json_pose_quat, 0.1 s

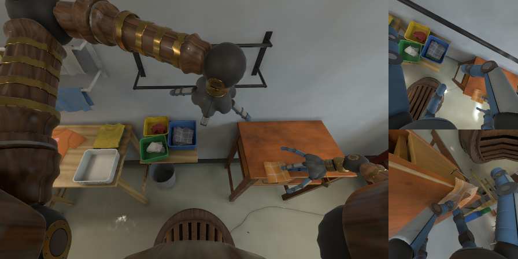R 425 -524 26, 20 66 -73, -1 74 67, 0, tips 0 -11 182, 120 0 175, 0 8 183, -120 0 175. L 510 -61 442, 47 0 -88, 83 -33 45, 60, tips 0 39 179, 145 0 158, 0 -40 179, -146 0 158. Base. Head 0 54. Camera 108 -4 860, 58 0 -82, 0 -100 0
{"right": {"position": [0.425, -0.524, 0.026], "rotation": [0.095, 0.030, 0.929, 0.358], "gripper": 0.000, "thumb": [0.000, -0.011, 0.182], "index": [0.120, 0.000, 0.175], "middle": [0.000, 0.008, 0.183], "ring": [-0.120, 0.000, 0.175]}, "left": {"position": [0.510, -0.061, 0.442], "rotation": [0.140, 0.790, 0.562, 0.200], "gripper": 0.060, "thumb": [0.000, 0.039, 0.179], "index": [0.145, 0.000, 0.158], "middle": [0.000, -0.040, 0.179], "ring": [-0.146, 0.000, 0.158]}, "base": [0.000, 0.000, 0.000], "head": [-0.002, 0.951]}

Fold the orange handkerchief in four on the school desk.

{"right": {"position": [0.425, -0.527, 0.028], "gripper": 0.018, "thumb": [0.000, -0.023, 0.179], "index": [0.141, 0.000, 0.162], "middle": [0.000, 0.018, 0.178], "ring": [-0.141, 0.000, 0.162]}, "left": {"thumb": [0.000, 0.040, 0.179], "index": [0.146, 0.000, 0.158]}}
